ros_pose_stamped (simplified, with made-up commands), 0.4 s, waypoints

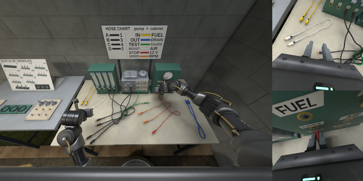R 712 -215 61, 58 1 -81, 2 -100 0, 12. L 450 343 140, 62 18 -77, 18 -98 -8, 31. Base. Head 0 48. Camera 125 0 718, 67 0 -74, 0 -100 0
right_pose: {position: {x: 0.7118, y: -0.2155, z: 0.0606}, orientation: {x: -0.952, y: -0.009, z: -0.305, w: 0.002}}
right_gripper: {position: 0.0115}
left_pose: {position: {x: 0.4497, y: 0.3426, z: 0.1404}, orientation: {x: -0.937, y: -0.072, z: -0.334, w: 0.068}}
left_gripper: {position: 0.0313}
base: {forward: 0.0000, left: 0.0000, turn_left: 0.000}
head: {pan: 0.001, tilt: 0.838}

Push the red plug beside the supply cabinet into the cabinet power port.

right_pose: {position: {x: 0.7129, y: -0.2166, z: 0.0615}, orientation: {x: -0.953, y: -0.006, z: -0.302, w: 0.001}}
right_gripper: {position: 0.0000}
left_pose: {position: {x: 0.4520, y: 0.3420, z: 0.1391}, orientation: {x: -0.938, y: -0.071, z: -0.333, w: 0.068}}
base: {forward: 0.0003, left: 0.0000, turn_left: 0.000}
